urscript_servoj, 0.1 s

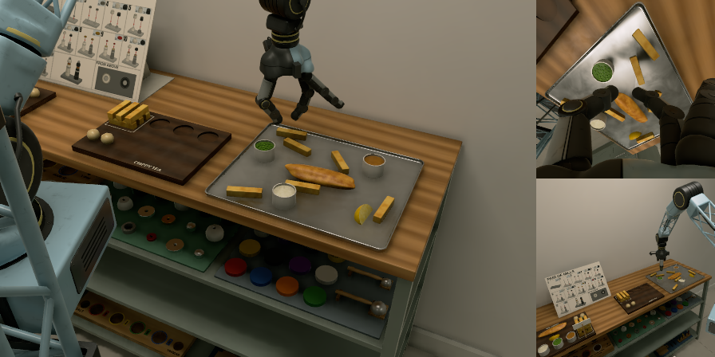R joints 16 44 -18 96 17 40 20, 687 -343 983, 2 -4 -100, 48 -88 4, 23, tips 0 -24 176, 30 122 159, 0 22 178, -30 123 158. Torso joints 606. Camera -404 -405 1600, 80 8 -60, 10 -99 1
servoj([0.2706, 0.7755, -0.3087, 1.6826, 0.2975, 0.6934, 0.3538])
rq_move(217)
set_thumb([0.000, -0.024, 0.176])
set_index([0.030, 0.122, 0.159])
set_middle([0.000, 0.022, 0.178])
set_ring([-0.030, 0.123, 0.158])
set_torso([0.606])

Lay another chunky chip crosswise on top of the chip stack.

servoj([0.3544, 0.8196, -0.3220, 1.6243, 0.3209, 0.7093, 0.3517])
set_index([0.030, 0.125, 0.156])
set_ring([-0.030, 0.126, 0.157])
